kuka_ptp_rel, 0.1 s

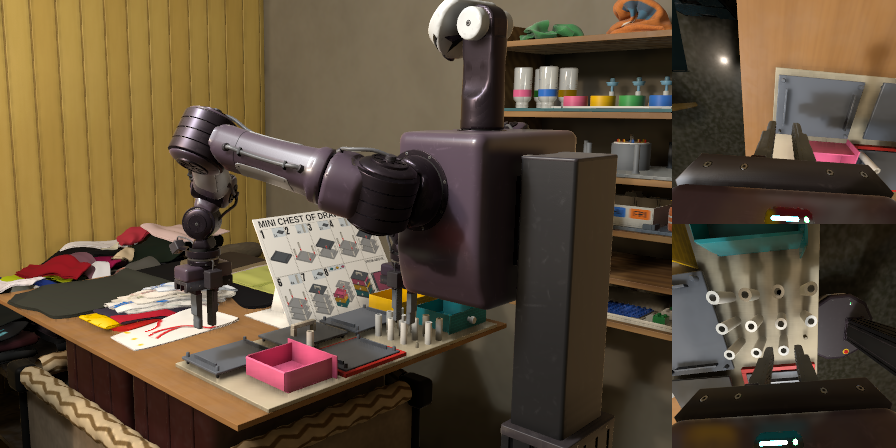R joints 105 51 -122 120 -68 -2 66, 392 -210 74, 0 0 -100, -100 0 0, 29. L joints 109 30 -127 80 -66 20 -40, 566 216 117, 0 0 -100, 0 -100 0, 22. Torso joints 784. Base. Camera -620 990 554, 71 -69 -17, -70 -72 0

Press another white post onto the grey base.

R: PTP_REL {A1 -1.39, A2 -0.40, A3 -0.38, A4 -0.83, A5 1.05, A6 -1.05, A7 -0.49}
L: PTP_REL {A1 0.04, A2 0.03, A3 0.01, A4 0.08, A5 -0.02, A6 -0.02, A7 0.04}
